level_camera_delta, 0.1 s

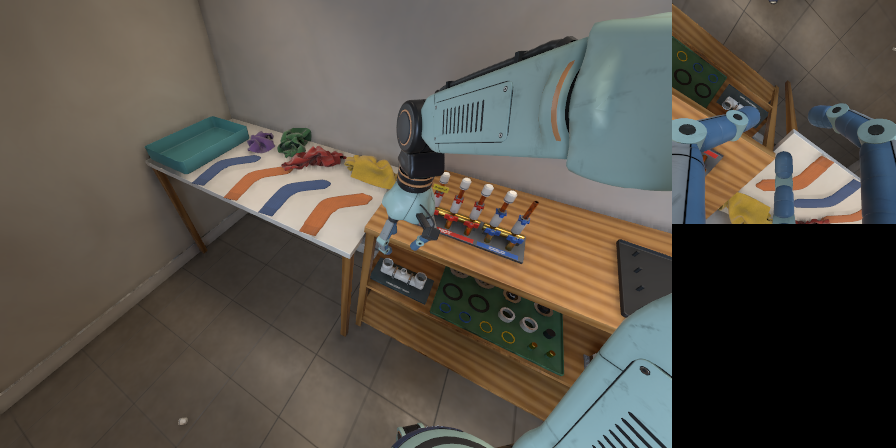R 133 419 368, 0 100 0, -94 0 33, 50, tips 0 -33 146, 29 16 146, -29 16 146. Base. Head -11 45. Camera 1561, 0 71 71, 100 0 0

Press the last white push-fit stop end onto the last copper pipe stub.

R498500500500500500501t500499500i501500500m500500500 B507507511 E501500
